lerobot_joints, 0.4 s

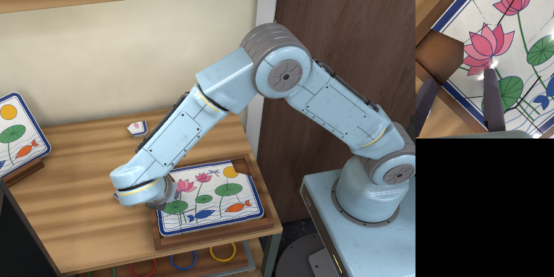R joints 4 41 10 96 -54 85 -62, 537 -57 897, -35 -39 -85, -83 55 9, 57. Torso joints 469. Base. Camera 568 486 1648, -14 -67 -73, -98 21 -1
{"j1.pos": 4.4, "j2.pos": 40.6, "j3.pos": 9.5, "j4.pos": 95.5, "j5.pos": -54.0, "j6.pos": 84.7, "j7.pos": -61.9, "grip.pos": 79, "t1.pos": 469.1, "forward.pos": 0.0, "left.pos": 0.0, "turn_left.pos": 0.0}

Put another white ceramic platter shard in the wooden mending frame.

{"j1.pos": 4.3, "j2.pos": 39.8, "j3.pos": 9.6, "j4.pos": 95.4, "j5.pos": -54.6, "j6.pos": 85.2, "j7.pos": -63.5, "grip.pos": 56, "t1.pos": 469.2, "forward.pos": 0.0, "left.pos": 0.2, "turn_left.pos": 0.0}
